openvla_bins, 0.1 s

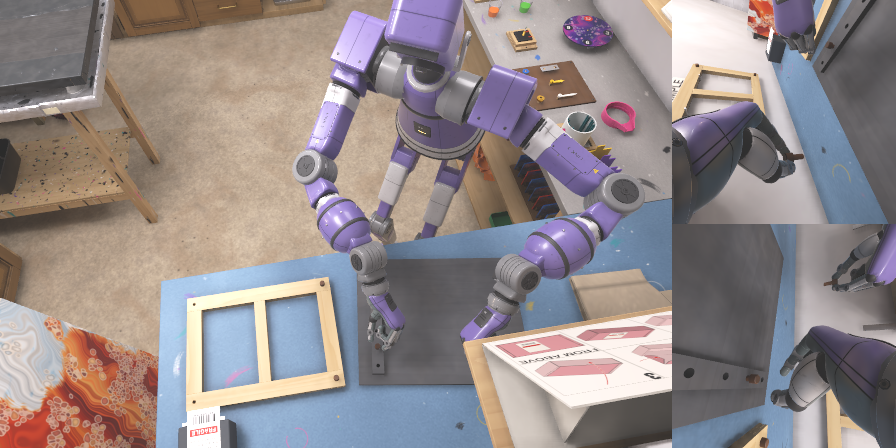R 106 293 1152, -33 87 38, 84 45 -30, 13, tips 15 27 124, 15 66 126, 6 43 74, -10 41 65. L 329 309 1035, 25 91 32, 94 -31 12, 1, tips 15 -34 124, 16 -57 125, 6 -45 64, -10 -42 56. Base. Camera 1230, -4 -50 -87

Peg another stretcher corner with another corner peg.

128 129 130 128 128 128 33 128 128 128 128 128 128 128 128 128 128 128 128 128 128 128 128 128 128 0 128 128 128 128 128 128 128 128 128 128 128 128 128 128 128
